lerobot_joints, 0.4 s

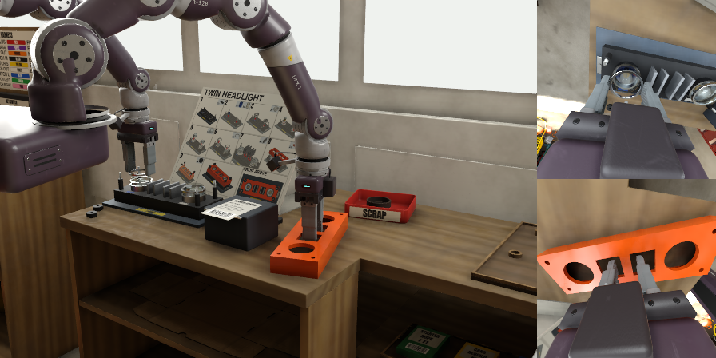R joints 40 53 32 67 0 27 46, 403 -478 40, 0 -1 -100, -100 -8 0, 36. L joints -19 53 25 62 1 39 9, 524 31 94, 0 -1 -100, -16 -99 1, 58. Torso joints 851. Base. Camera -675 -856 470, 88 39 -27, 40 -92 -1
{"right_j1.pos": 40.1, "right_j2.pos": 53.1, "right_j3.pos": 32.1, "right_j4.pos": 67.3, "right_j5.pos": -0.3, "right_j6.pos": 27.0, "right_j7.pos": 45.6, "right_grip.pos": 38, "left_j1.pos": -18.6, "left_j2.pos": 53.2, "left_j3.pos": 25.5, "left_j4.pos": 62.1, "left_j5.pos": 0.5, "left_j6.pos": 38.9, "left_j7.pos": 9.0, "left_grip.pos": 62, "t1.pos": 851.5, "forward.pos": 0.0, "left.pos": 0.0, "turn_left.pos": 0.0}

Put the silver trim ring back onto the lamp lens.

{"right_j1.pos": 40.1, "right_j2.pos": 53.1, "right_j3.pos": 32.1, "right_j4.pos": 67.3, "right_j5.pos": -0.3, "right_j6.pos": 27.0, "right_j7.pos": 45.6, "right_grip.pos": 38, "left_j1.pos": -18.6, "left_j2.pos": 54.4, "left_j3.pos": 25.7, "left_j4.pos": 61.6, "left_j5.pos": 0.5, "left_j6.pos": 38.0, "left_j7.pos": 9.1, "left_grip.pos": 51, "t1.pos": 851.5, "forward.pos": 0.0, "left.pos": 0.0, "turn_left.pos": 0.0}
